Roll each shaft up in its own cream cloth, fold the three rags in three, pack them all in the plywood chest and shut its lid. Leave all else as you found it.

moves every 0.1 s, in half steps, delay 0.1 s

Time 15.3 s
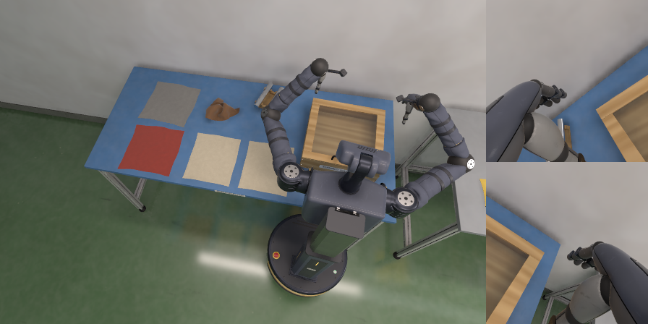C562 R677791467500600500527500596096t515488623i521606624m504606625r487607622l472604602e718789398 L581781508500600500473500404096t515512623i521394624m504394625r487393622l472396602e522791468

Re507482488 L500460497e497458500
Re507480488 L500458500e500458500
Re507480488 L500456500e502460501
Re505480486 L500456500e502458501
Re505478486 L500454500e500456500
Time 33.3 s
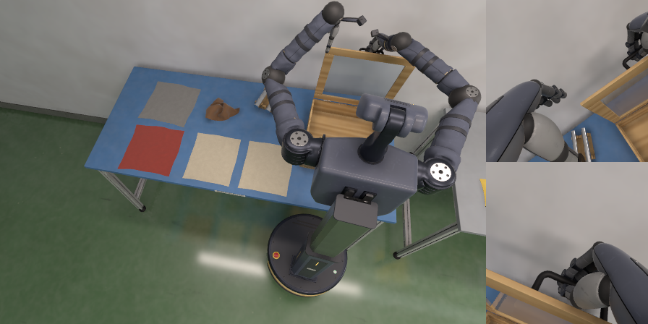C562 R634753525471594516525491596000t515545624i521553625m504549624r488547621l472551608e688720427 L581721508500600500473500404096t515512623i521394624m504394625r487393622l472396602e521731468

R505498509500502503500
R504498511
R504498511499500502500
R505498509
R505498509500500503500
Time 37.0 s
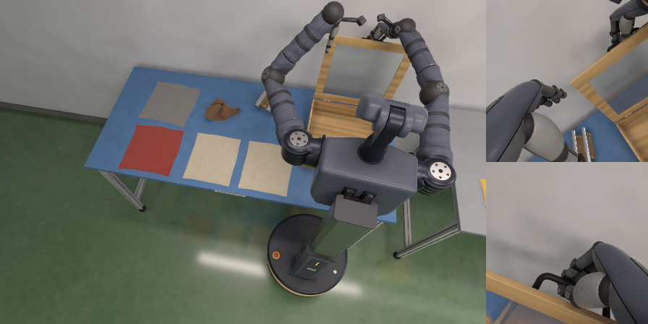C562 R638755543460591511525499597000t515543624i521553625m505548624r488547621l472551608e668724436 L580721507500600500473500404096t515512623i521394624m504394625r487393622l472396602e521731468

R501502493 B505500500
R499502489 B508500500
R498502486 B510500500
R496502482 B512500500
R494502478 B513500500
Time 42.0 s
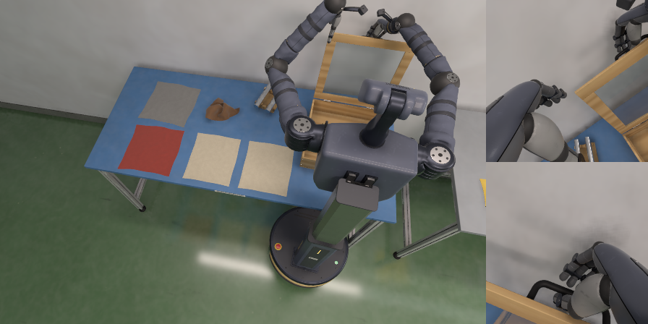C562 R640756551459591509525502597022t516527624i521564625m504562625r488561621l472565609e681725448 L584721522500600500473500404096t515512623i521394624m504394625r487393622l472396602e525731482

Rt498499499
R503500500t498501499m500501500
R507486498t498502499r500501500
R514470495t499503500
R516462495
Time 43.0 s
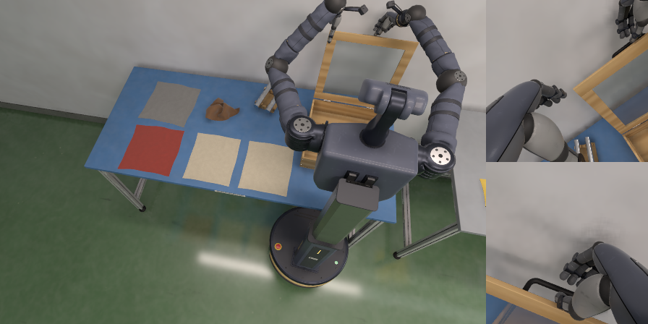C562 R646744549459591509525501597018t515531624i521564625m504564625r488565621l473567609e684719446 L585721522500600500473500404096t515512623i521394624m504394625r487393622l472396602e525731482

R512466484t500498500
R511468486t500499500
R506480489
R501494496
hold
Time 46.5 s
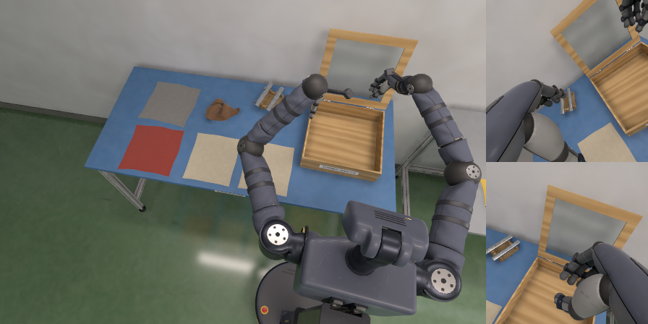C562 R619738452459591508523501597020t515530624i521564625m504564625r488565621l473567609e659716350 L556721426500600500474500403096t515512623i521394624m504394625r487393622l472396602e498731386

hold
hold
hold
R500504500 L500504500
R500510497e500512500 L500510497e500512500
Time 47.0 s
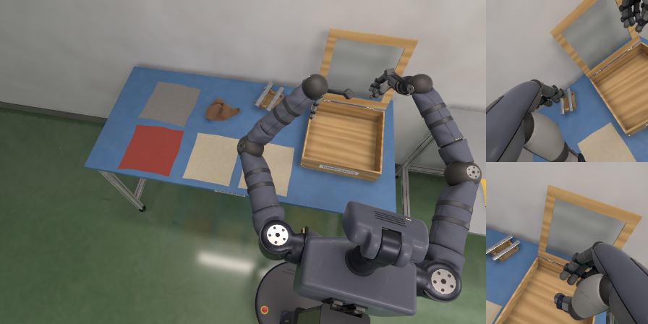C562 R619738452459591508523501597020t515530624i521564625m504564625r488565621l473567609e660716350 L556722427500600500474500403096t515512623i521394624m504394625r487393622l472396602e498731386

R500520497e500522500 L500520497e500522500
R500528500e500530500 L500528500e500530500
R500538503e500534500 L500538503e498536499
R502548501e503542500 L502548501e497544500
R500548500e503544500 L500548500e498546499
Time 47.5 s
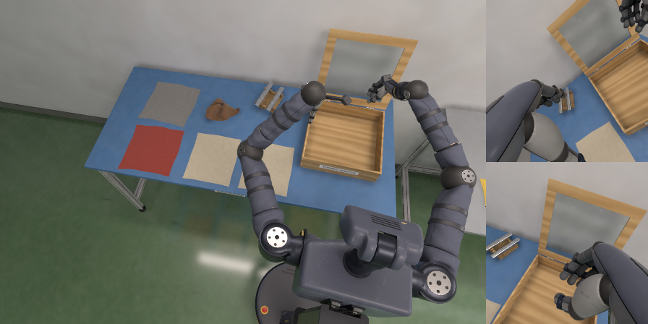C562 R619746452459591508523501597020t515530624i521564625m504564625r488565621l473567609e660722350 L556729426500600500474500403096t515512623i521394624m504394625r487393622l472396602e497737386

R498540499e500542500 L498540499e500542500
R500540497e500542500 L500540497e500542500
R501540498e500542500 L500540497e500542500
R500540500e500540500 L500540500e500540500
R500538500e500538500 L502538501e500538500
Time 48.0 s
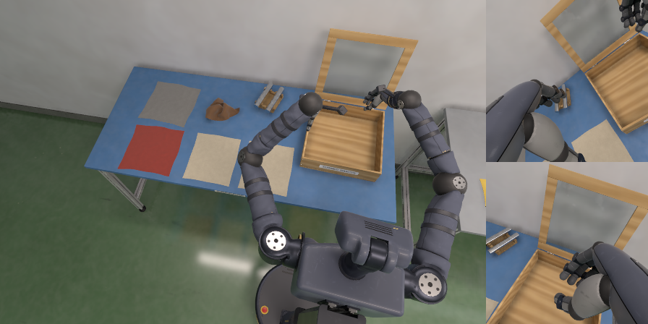C562 R619759452459591509523501597020t515530624i521564625m504564625r488565621l473567609e660736350 L556742426500600500474500403096t515512623i521394624m504394625r487393622l472396602e497752386

R500540500e500540500 L500542500e500540500
R500538500e500540500 L498540499e500540500
R500534500e500536500 L498534499e500534500
R501530498e500530500 L501530498e500530500
R501532498e500534500 L501532498e502532501
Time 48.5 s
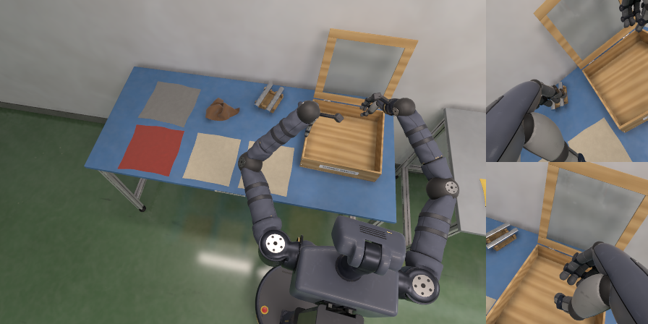C562 R619769452459591508523501597020t515530624i521564625m504564625r488565621l473567609e660746350 L556752426500600500474500403096t515512623i521394624m504394625r487393622l472396602e497762386

R500534500e500536500 L500534500e502536501
R500534500e500532500 L500532500e500534500
R500534500e500532500 L500534500e500534500
R500534500e500536500 L500536500e500534500
R498532499e500534500 L500532500e500532500
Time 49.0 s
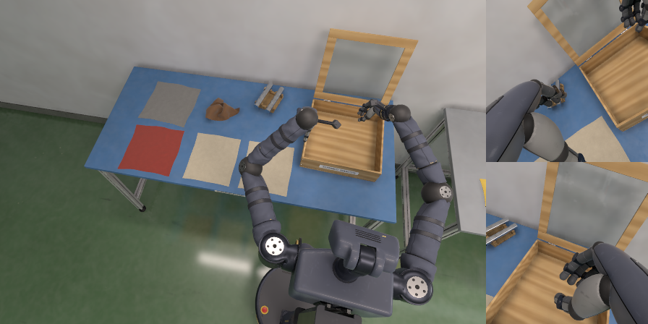C562 R619779452459591509523501597020t515530624i521564625m504564625r488565621l473567609e660756350 L556762426500600500474500403096t515512623i521394624m504394625r487393622l472396602e497771386

R498532499e500532500 L500530500e500532500
R501532498e500532500 L500532497e500532500
R501534498e498536499 L501536498e500536500
R500540500e500542500 L500542500e500542500
R500540500e500538500 L500538500e500540500
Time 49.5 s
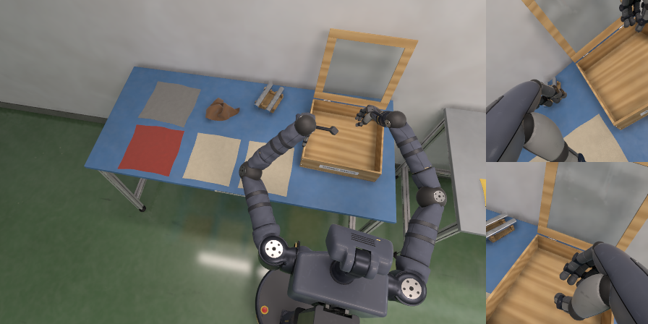C562 R619788452459591509523501597020t515530624i521564625m504564625r488565621l473567609e660766350 L556772426500600500474500403096t515512623i521394624m504394625r487393622l472396602e497781386

R500540500e500538500 L500538500e500538500
R500538500e500540500 L500538500e500540500
R498536499e500538500 L500536500e500536500
R500530500e497532500 L500530500e502532501
R501522498e496530499 L498524499e504528501
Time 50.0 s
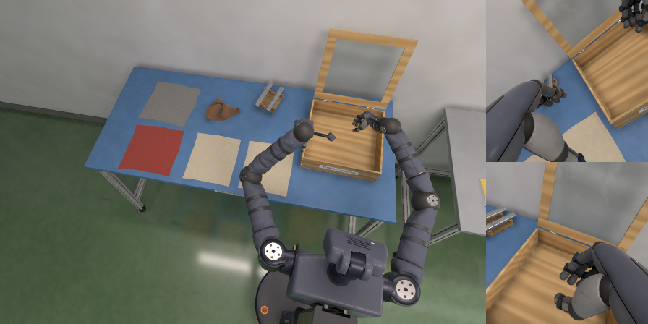C562 R619798452459591509523501597020t515530624i521564625m504564625r488565621l473567609e660776350 L556782427500600500474500403096t515512623i521394624m504394625r487393622l472396602e497791386

R500514500e497520498 L500514497
hold
hold
R500502497 L500502500
hold
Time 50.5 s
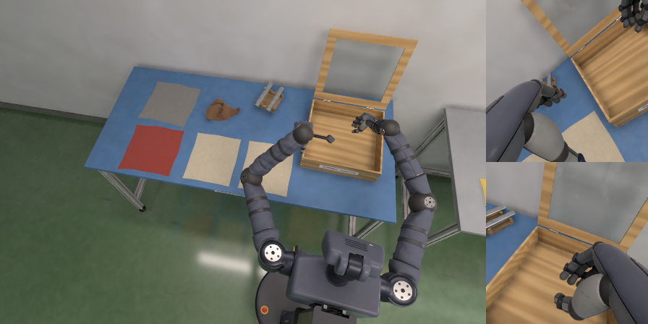C562 R619800452459591509523501597020t515530624i521564625m504564625r488565621l473567609e659778350 L556783426500600500474500403096t515512623i521394624m504394625r487393622l472396602e498793386

hold
hold
R498500499500500503500
R491498498499500507500
R484498498499500512500
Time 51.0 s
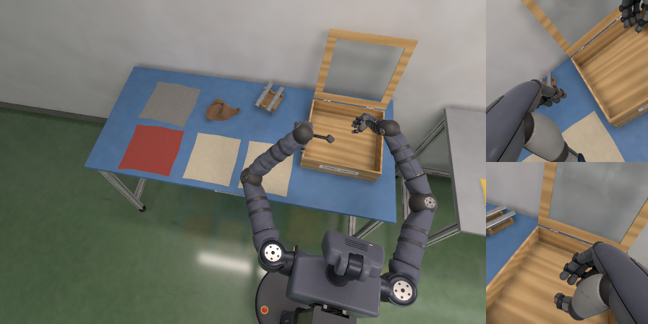C562 R618800451457590508523502597020t515530624i521564625m504564625r488565621l473567609e660779350 L556783426500600500474500403096t515512623i521394624m504394625r487393622l472396602e498793386

R477498497498500516500
R468496495497500523500e504504498
R462494493497500530500e508504496
R459488491496500538500e510508497
R453486489494500544500e511508496
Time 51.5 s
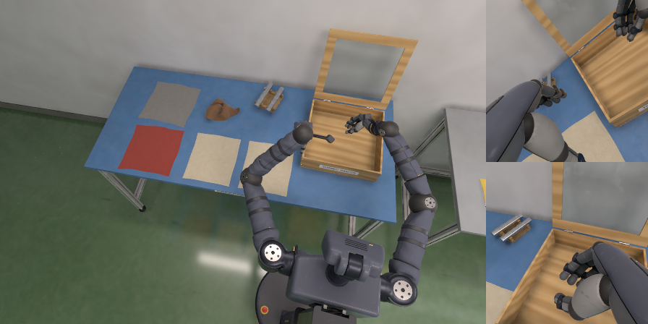C562 R609798450436577505522511597020t515530624i521564625m504564625r488565621l473567609e661780350 L556784426500600500474500403096t515512623i521394624m504394625r487393622l472396602e498793386

R449480488492502547500e510512497
R450474486488504551500e511514496
R451468485486504557500e511516499
R457460484482504562500e511516499
R461454485478504567500e512516494
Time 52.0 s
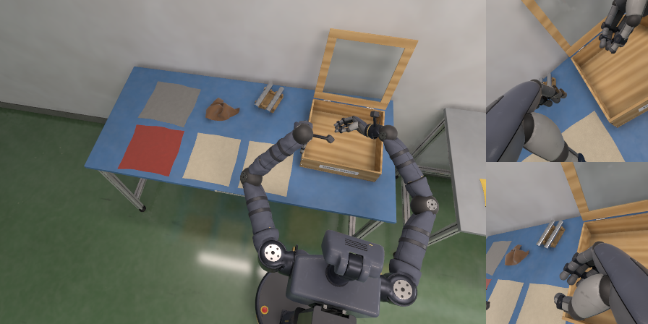C562 R594788445407537501513533593020t515530624i521564625m504564625r488565621l473567609e664784349 L556783426500600500474500403096t515512623i521394624m504394625r487393622l472396602e498793386

R468450485473506570500e512518497
R477446490469508572500e514520495
R489442494467508575500e514516495
R502444497461508579500e515522494
R518442504456510582500e517520491
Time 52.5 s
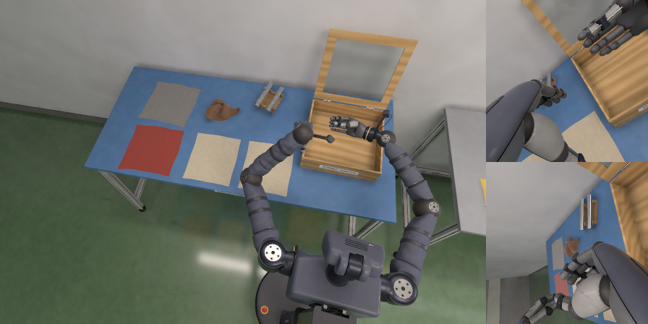C562 R589771443405469507486562578020t515530624i521564625m504564625r488565621l473567609e668788347 L556784426500600500474500403096t515512623i521394624m504394625r487393622l472396602e498793386

R534444511451512586500e519522489
R551452519447514588500e520522488
R568462527443516593500e518522486
R582476531438518596500
R595496534434518598500
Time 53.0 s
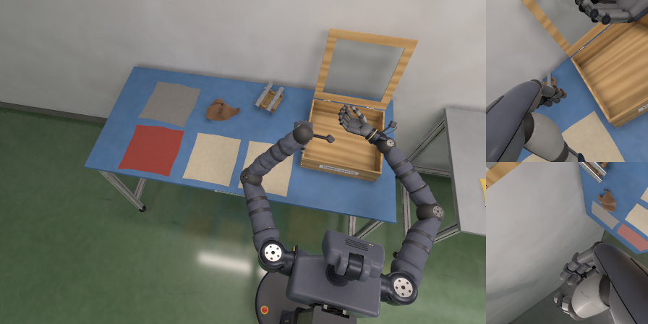C562 R607757452460424551438563547020t515530624i521564625m504564625r488565621l473567609e673794344 L556784426500600500474500403096t515512623i521394624m504394625r487393622l472396602e497793386

R601518530429520597500
R597542522427520598500
R587564509425520596500e524518478
R571582494424520591500e522518482
R551590476425518583500e523516477
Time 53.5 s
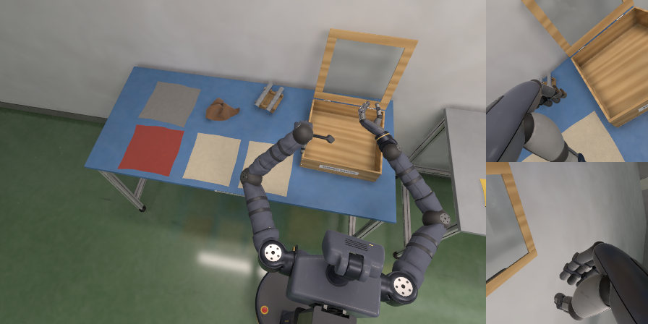C562 R634773458527475593407517532020t515530624i521564625m504564625r488565621l473567609e680798338 L556784426500600500474500403096t515512623i521394624m504394625r487393622l472396602e498794386

R534592460424516578500e520510480
R516592447426514572500
R502592433428514563500
R493580424431514556500
R485570415434512550500
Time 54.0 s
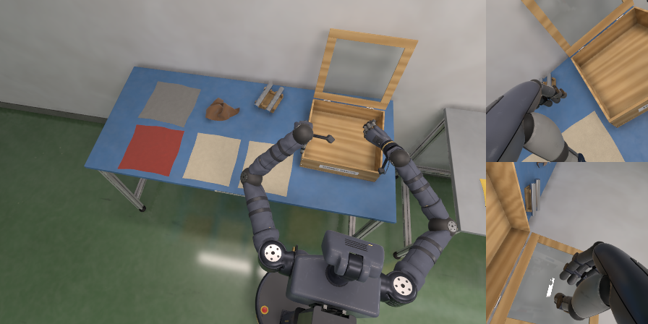C562 R638801442529558576413484546020t515530624i521564625m504564625r488565621l473567609e686801333 L556784426500600500474500403096t515512623i521394624m504394625r487393622l472396602e498793386

R482560410437510542500
R480548408440508535500
R480538411444506530500
R482528415450504525500e507512488
R485522422455504518500
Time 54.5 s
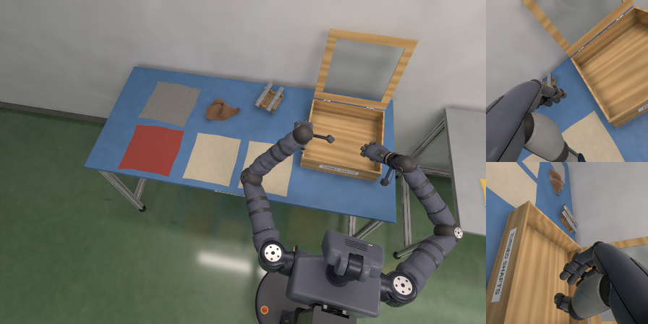C562 R632815415509595531421487561020t515530624i521564625m504564625r488565621l473567609e690803328 L556784426500600500474500403096t515512623i521394624m504394625r487393622l472396602e498793386

R488516430462502513500
R491510440467502510500
R494506452474502508500
R495504464481500505500
R497502475488500503500
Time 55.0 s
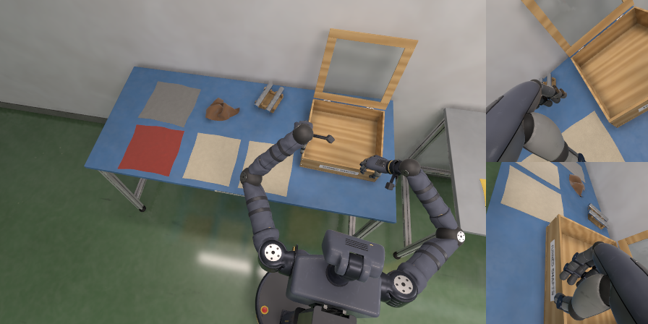C562 R630818398500600503423498564020t515530624i521564625m504564625r488565621l473567609e692803325 L556784426500600500474500403096t515512623i521394624m504394625r487393622l472396602e497793386

R499502489492500501500
R500500497
hold
hold
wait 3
R499500502
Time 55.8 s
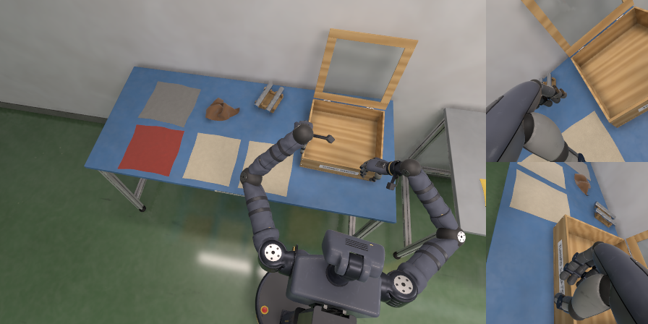C562 R630818397500600500423500564020t515530624i521564625m504564625r488565621l473567609e692803325 L556784426500600500474500403096t515512623i521394624m504394625r487393622l472396602e497793386

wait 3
B500500503
B502500509
R500500500 B504500517
B505500525
R498500503 L496502502 B506500534
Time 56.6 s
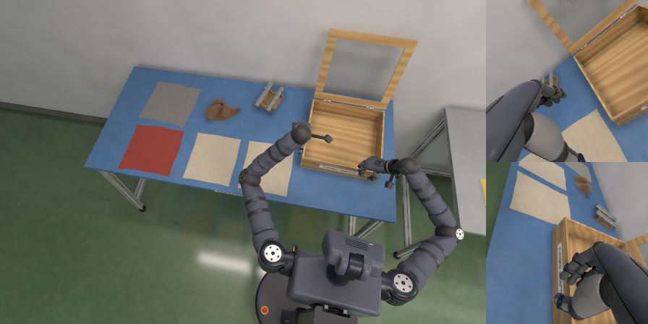C562 R626818400500600500421500561020t515530624i521564625m504564625r488565621l473567609e689803332 L551783427500600500478500403096t515512623i521394624m504394625r487393622l472396602e493793384

L496500499 B508500541
B510500548
R497500500 B511501554
L499500502 B512501560
L497500500 B513501564
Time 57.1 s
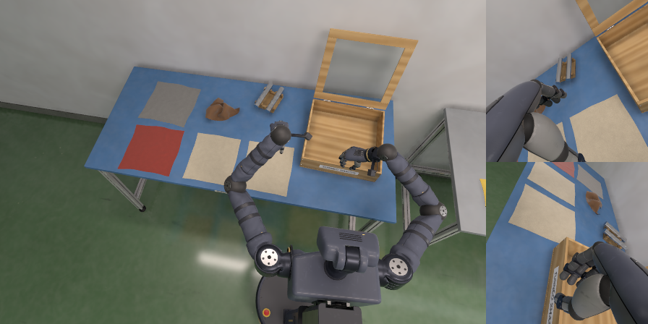C562 R603818414500600500411500546020t515530624i521564625m504564625r488565621l473567609e677803360 L525784427500600500495500400096t515512623i521394624m504394625r487393622l472396602e474793373

B514501569
R498500499 B515501574
L498500499 B516501577
R497500500 B517501579
B517501581
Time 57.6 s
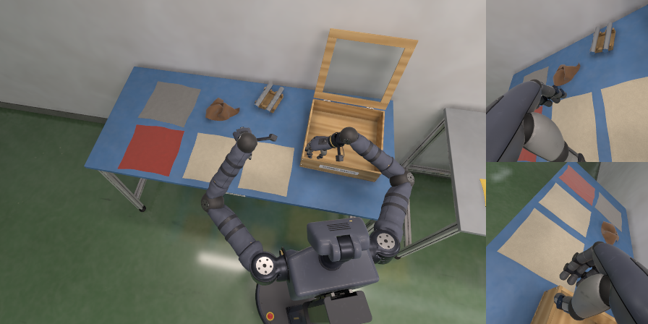C562 R564818427500600500402500520020t515530624i521564625m504564625r488565621l473567609e649803396 L485784418500600500523500403096t515512623i521394624m504394625r487393622l472396602e451793351

B516501583
B516501583
R500498497502498501500 B517501581
B517501580
R500500500500500500500 L500500500 B516501578
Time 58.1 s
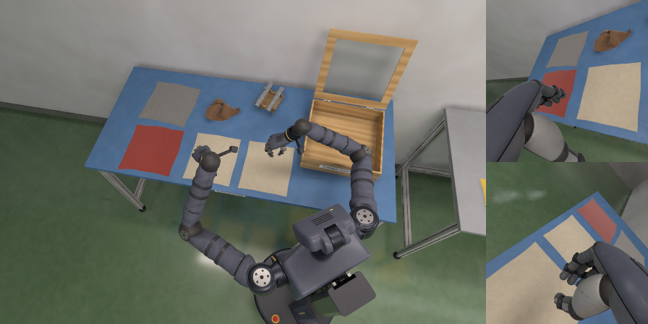C562 R523818428500600500400500492020t515530624i521564625m504564625r488565621l473567609e617803420 L450784397500600500549500413096t515512623i521394624m504394625r487393622l472396602e436793327

R501500498 B515501575
B514501571
B513501566
B512501560
R502500501 B512501554
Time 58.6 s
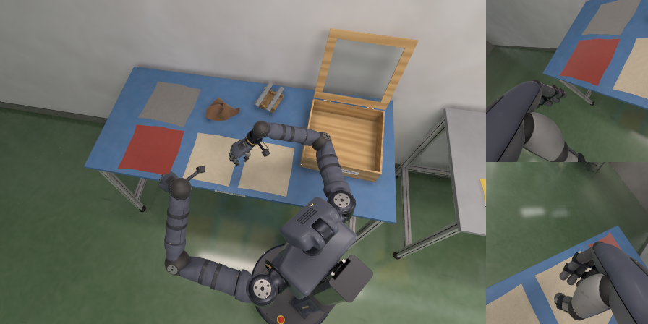C562 R480818416500600500407500462020t515530624i521564625m504564625r488565621l473567609e569803438 L419784365500600500573500432096t515512623i521394624m504394625r487393622l472396602e427793292

L503500502 B510501548
R502500501 B508501542
B507501534
L503498500 B506501526
R503500502 B504500518
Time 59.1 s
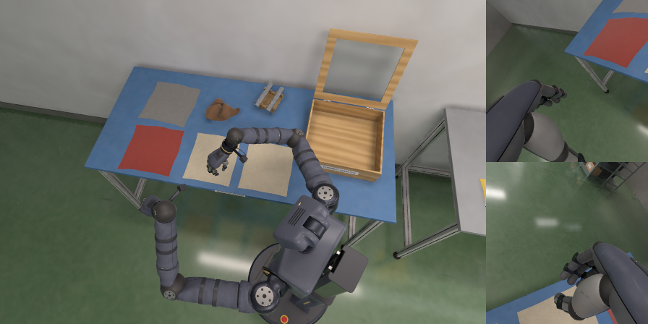C562 R458818405500600500415500448020t515530624i521564625m504564625r488565621l473567609e545803441 L407784345500600500583500444096t515512623i521394624m504394625r487393622l472396602e426793276

B502500511
R503498502 L503498502 B502500504
R503498500 B508500500
R502500501500502500500 B519500499
B531500499
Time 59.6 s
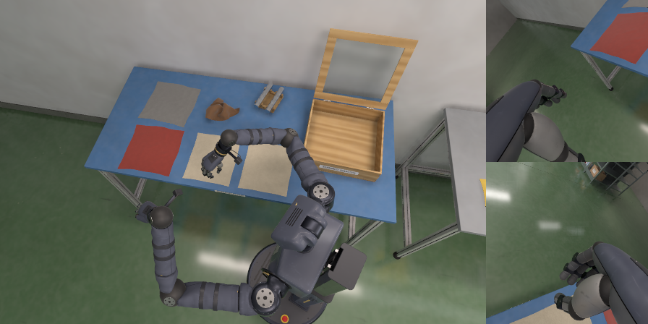C562 R454817404500600500416500445020t515530624i521564625m504564625r488565621l473567609e539803443 L404783343500600500585500447096t515512623i521394624m504394625r487393622l472396602e423793276

R491506505 B541500499
B550500499
B557500499
L499500502 B561500499
B563500499
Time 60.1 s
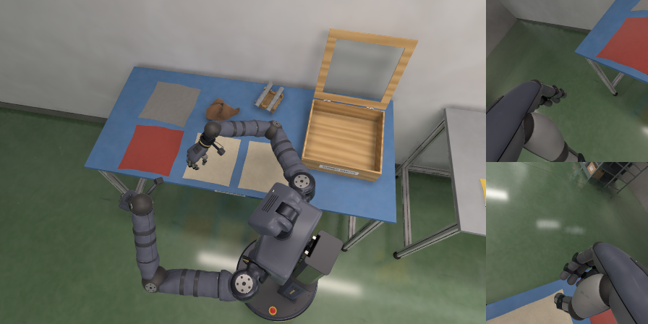C562 R432818419500600500416500446020t515530624i521564625m504564625r488565621l473567609e515803458 L382783357500600500585500447096t515512623i521394624m504394625r487393622l472396602e400793291

B564500499
B563500500
B559500500
B552500500
B544500500
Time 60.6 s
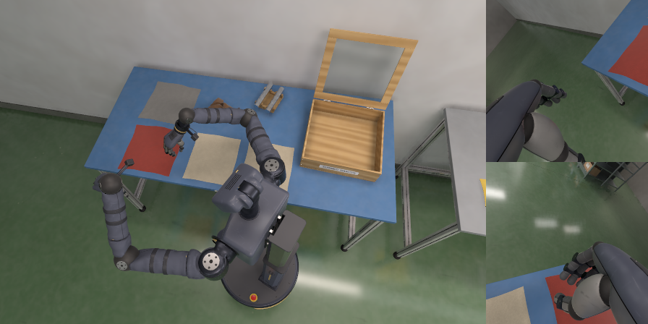C562 R405818435500600500416500446020t515530624i521564625m504564625r488565621l473567609e492803472 L355784374500600500585500447096t515512623i521394624m504394625r487393622l472396602e377793305

B535500500
B525500500
B513500500
B504500499
B501500494
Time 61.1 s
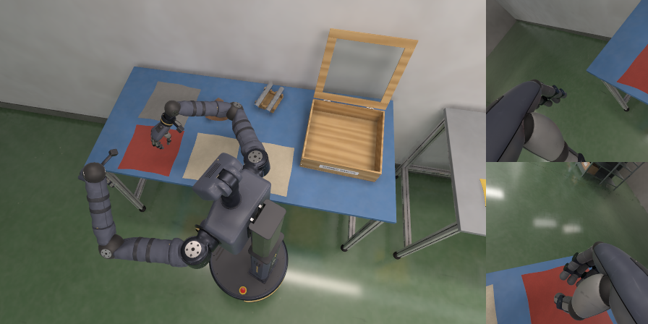C562 R390818445500600500416500446020t515530624i521564625m504564625r488565621l473567609e478803482 L340784383500600500584499446096t515512623i521394624m504394625r487393622l472396602e362793315

B503500487
B506500478
B508500470
R499502504 L498502506 B509500462
B511500455
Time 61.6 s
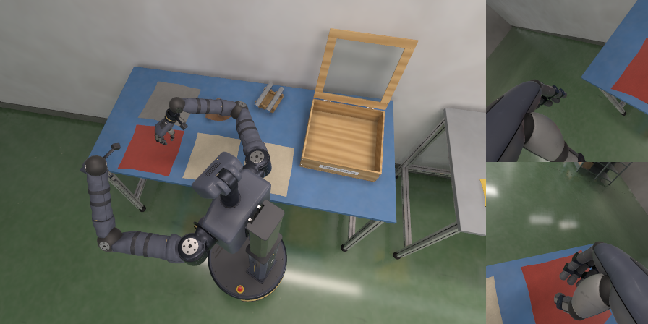C562 R396818453500600500412500453020t515530624i521564625m504564625r488565621l473567609e488803484 L341784396500600500580500440096t515512623i521394624m504394625r487393622l472396602e357793329

B513500449
R502500501 B514499443
L500502503 B516499437
L502500504 B517499433
R503500502 B518499429
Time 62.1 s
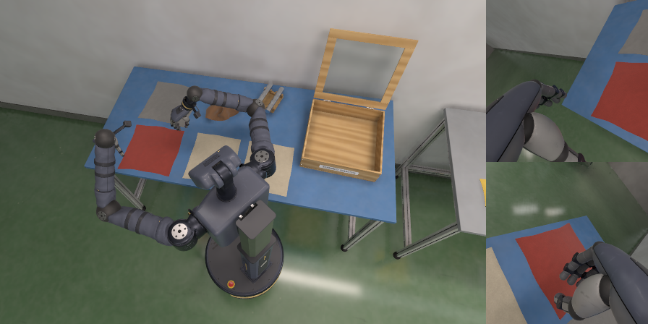C562 R415818475500600500404500472020t515530624i521564625m504564625r488565621l473567609e512803486 L349784431500600500566500425096t515512623i521394624m504394625r487393622l472396602e350793364

B519499424
B520499421
B521498418
L502500501 B521498416
B521498417
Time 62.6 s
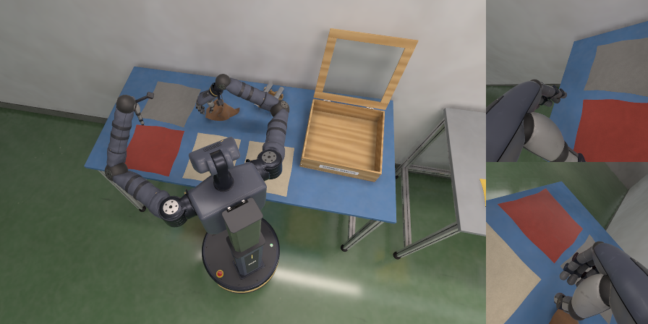C562 R448818498500600500400500502020t515530624i521564625m504564625r488565621l473567609e544803480 L372784475500600500541500409096t515512623i521394624m504394625r487393622l472396602e353793412

B521498417
B521498417
B521498419
B520498422
B519498425
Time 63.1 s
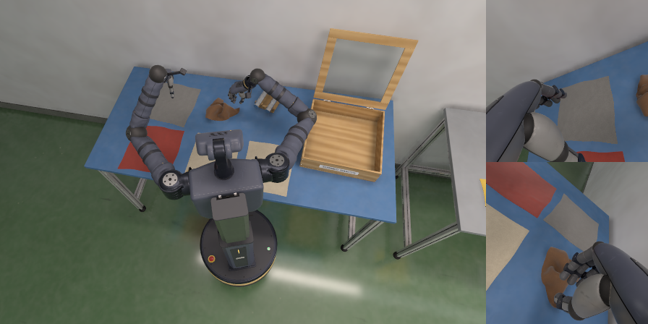C562 R488818511500600500405500533020t515530624i521564625m504564625r488565621l473567609e574803464 L409784513500600500511500401096t515512623i521394624m504394625r487393622l472396602e371793458

B518498428
B517499432
B516499438
L497500498 B515499442
B514499447
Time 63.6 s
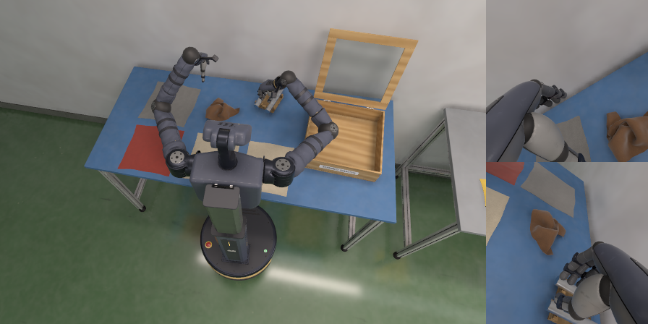C562 R524818512500600500417500556020t515530624i521564625m504564625r488565621l473567609e594803445 L448784534500600500484500401096t515512623i521394624m504394625r487393622l472396602e395793490

R498500499 B512499454
B510499462
R496498499 B508499469
L496498499 B506499475
B504499483
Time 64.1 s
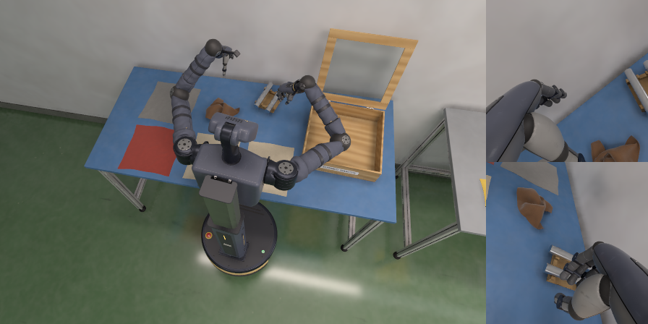C562 R544818508500600500427500568020t515530624i521564625m504564625r488565621l473567609e602803433 L472784541500600500469500405096t515512623i521394624m504394625r487393622l472396602e412793505

R497500500 L496500499 B502499491
hold
hold
hold
hold
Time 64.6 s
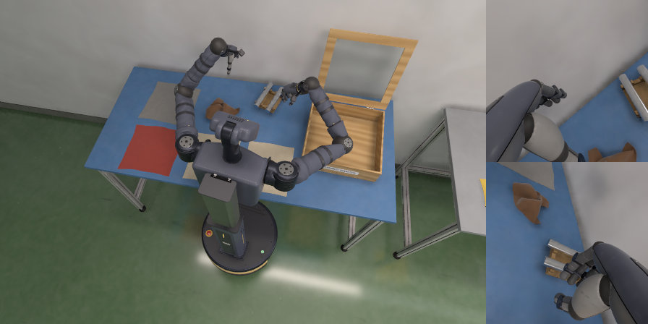C562 R546818507500600500428500570020t515530624i521564625m504564625r488565621l473567609e603803431 L475784542500600500467500406096t515512623i521394624m504394625r487393622l472396602e414793506

hold
R495508516500496500500t500492500i500508500m500508500r500508500l500508500 L498510506502516501500t500493501i500507501m500508500r500508500l500505503e482502496 B500500500
R490518533500494500500t500484500i500516500m500516500r500515500l500515500 L493522512503530502500t500489501i500512501m500512500r500512500l500509505e461508495
R484522541500492500500t500483500i500517500m500516500 L491528515504536501500t500488501i500513501m500512500r500512500l500509504e452506493
R484522541500492500500i500511500m500511500r500511500 L492528517504536501500t500488500i500511500m500512500r500512500l501510504e455508490
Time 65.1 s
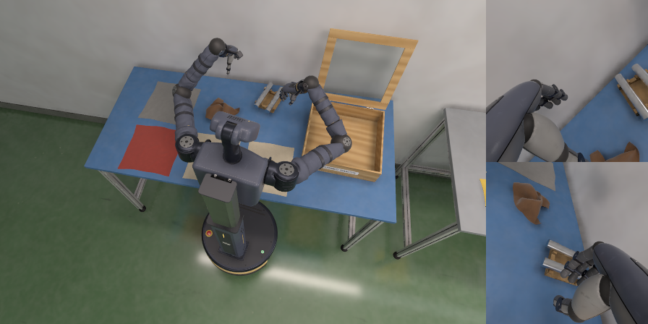C562 R545821512500600500426500568041t515519624i521575626m504575625r488575621l473578609e600804436 L475787544499600502454501411085t515504624i521404626m504403625r488403622l472402606e407794505

R488520539500492500500l500505500 L493526515504536501500t500488500i500511500m500512500r500512500l501508503e466514491
R492520537500492500500 L495526514504536501500t500496500i500501500m500501500r500506500e475516493
R489522537500492500500 L495524514504536501500t501483500i500508500m500504500r500506500l500506501e484520495
R486522537502492501500 L493526515503534502500t500497500i500501500m500501500r500503500e488518496
R486520540503492500500 L492528514503534502500t501483498i500510499m500507499e486518495
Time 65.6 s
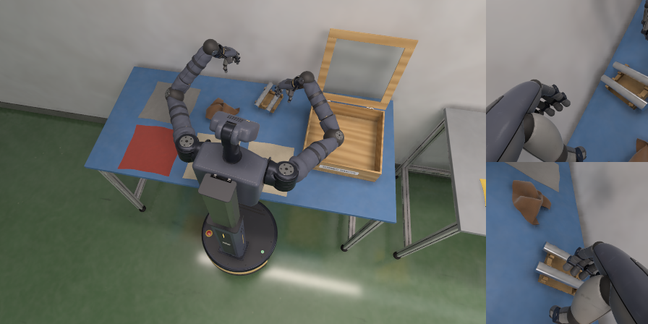C562 R541826523500600499421500561056t515511624i521582625m504582625r488583621l473585609e592806444 L473794548498600506426503433058t516487625i521416626m504413625r488415622l473414610e401798503

R488520539501492498500 L492526514504536501500t499504500i500501500m500503500e491522495
R488520539500492500500 L493524515504536501500m500502500e497518498
R488520539500492500500 L493526515503536502500
R488520539501494498500 L493526515503536502500
R489522537501494498500 L495526514504536501500
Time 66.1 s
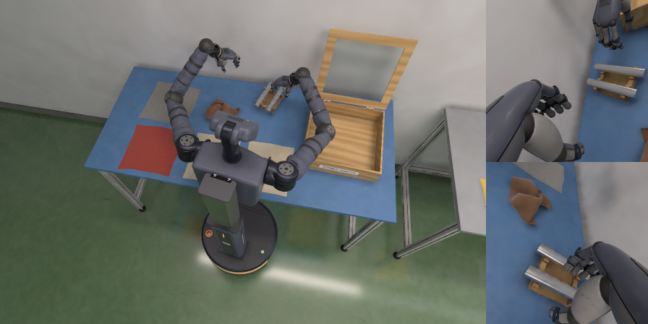C562 R538832533500600499416500555056t515511624i521582625m504582625r488583621l473585609e583806452 L471801552499599510408503461055t515488625i521418626m504417625r488417622l472415609e400803502

R490524535502492501500 L493526512504536501500
R490526533502492501500 L492526514504534501500
R491532531 L493526515503534502500
R494536528500498500500 L495526514505536504500
R496538522 L495526514506536502500
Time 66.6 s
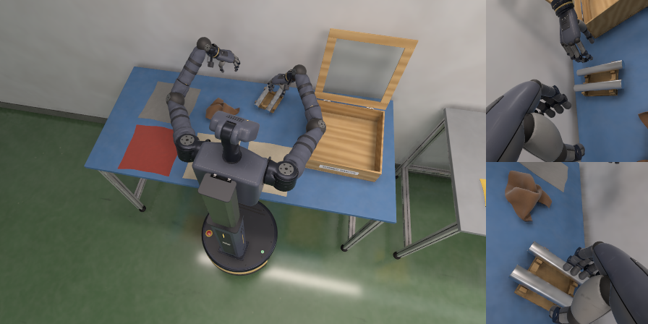C562 R535840543500600500414500550056t515511624i521582625m504582625r488583621l473585609e573807459 L469808557502599514400502494056t515489625i521418626m504417625r488417622l472415609e402805503

R495540519 L492526514503536502500
R496540518501500498500 L492524514503536502500
R498538516 L495524514504534501500
R498524509 L497516508503520502500
L499504502502506501500
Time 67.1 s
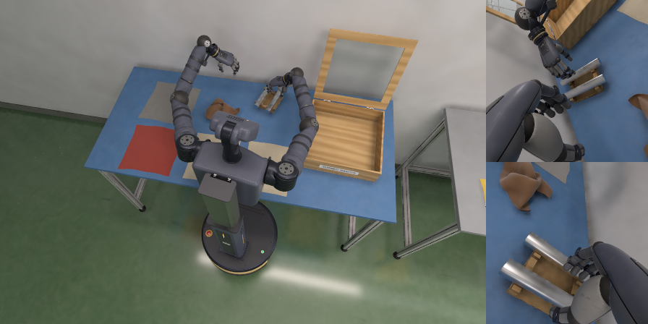C562 R534851548500600500413500550056t515511624i521582625m504582625r488583621l473585609e567810461 L467815560505599516404501526056t515489625i521418626m504417625r488417622l472415609e407805504

hold
hold
R500500500
hold
R500510500
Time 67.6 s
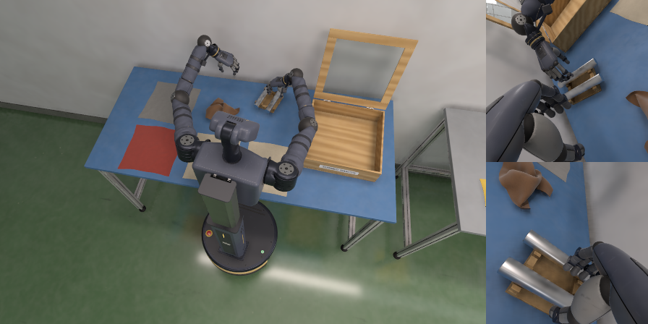C562 R534851548500600500413500550056t515511624i521582625m504582625r488583621l473585609e567810461 L467815560505598517404500527056t515489625i521418626m504417625r488417622l472415609e407805504

R500526500
R500538500
R500540500
R500542500
R500540500 L500500500
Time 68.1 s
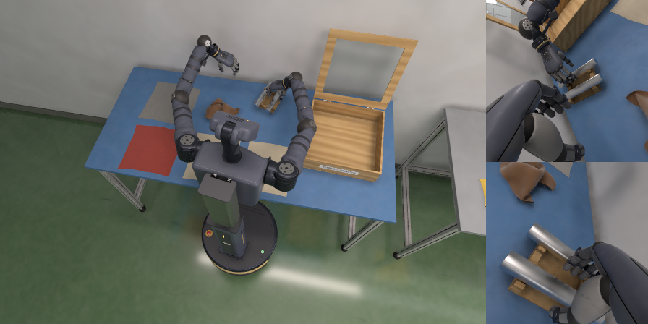C562 R534859548500600500413500550056t515511624i521582625m504582625r488583621l473585609e566814461 L467815560505598517404500527056t515489625i521418626m504417625r488417622l472415609e407805504

R500532497
hold
R500502500
hold
hold
